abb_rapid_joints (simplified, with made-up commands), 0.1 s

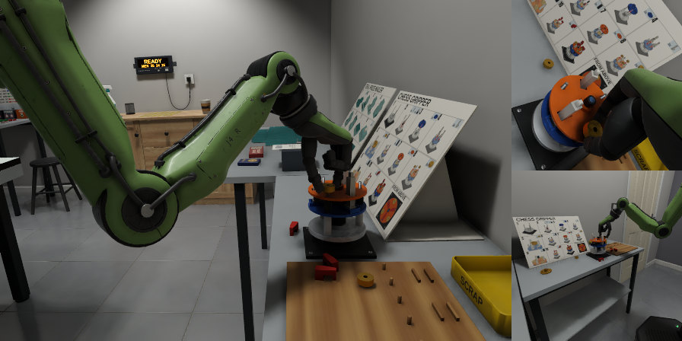R joints 14 11 113 -91 7, 524 -239 140, -2 -11 -99, 99 -15 -1, 10, tips 15 30 124, 15 65 125, 7 44 68, -10 41 60. Torso joints 765. Base. Camera 55 -676 352, 56 78 -27, 81 -59 -5
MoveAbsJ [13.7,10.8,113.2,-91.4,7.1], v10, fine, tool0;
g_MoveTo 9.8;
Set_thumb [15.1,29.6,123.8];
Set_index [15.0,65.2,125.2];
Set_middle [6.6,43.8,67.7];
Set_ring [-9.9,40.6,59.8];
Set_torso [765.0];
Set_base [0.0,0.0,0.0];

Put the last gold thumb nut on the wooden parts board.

MoveAbsJ [14.4,10.8,113.9,-92.8,7.5], v60, fine, tool0;
g_MoveTo 0.0;
Set_thumb [15.3,39.9,121.1];
Set_index [16.4,55.6,122.2];
Set_middle [6.6,43.8,65.1];
Set_ring [-9.9,41.7,57.1];
Set_base [-0.1,0.0,0.0];
